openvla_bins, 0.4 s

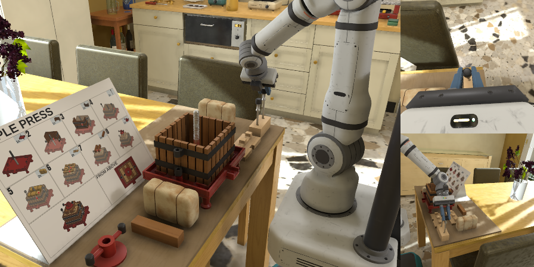R 225 -150 1297, 33 38 86, 89 18 -42, 19. Camera 625, 0 -89 -46

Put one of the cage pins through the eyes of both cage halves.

97 104 97 128 126 127 23
